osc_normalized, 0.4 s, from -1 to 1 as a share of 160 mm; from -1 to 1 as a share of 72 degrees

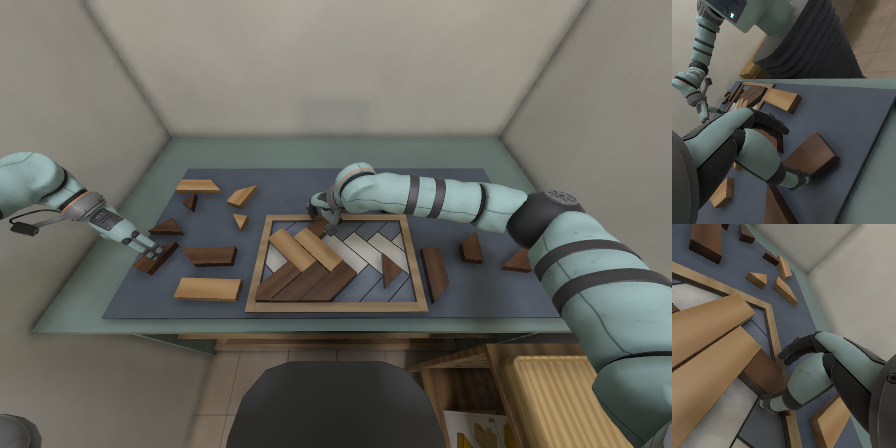R 503 35 47, 1 -1 -100, 70 71 0, 55, tips 13 5 104, 20 72 105, 6 73 106. L 409 439 63, 1 -2 -100, 34 94 -1, 57, tips 13 -4 105, 20 -74 105, 6 -74 106. Base. Head 0 45. Camera 154 3 512, 59 0 -81, 0 -100 0

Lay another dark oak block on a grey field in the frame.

[-0.008, -0.475, 0.084, 0.000, -0.002, 0.014, -0.38, 0.000, 0.000, 0.000, 0.000, 0.000, 0.000, 0.000, 0.000, 0.000, -0.017, 0.013, -0.018, 0.003, 0.001, -0.021, -0.42, 0.000, 0.000, 0.000, 0.000, 0.000, 0.000, 0.000, 0.000, 0.000, 0.000, 0.000, 0.000, 0.000, 0.000]
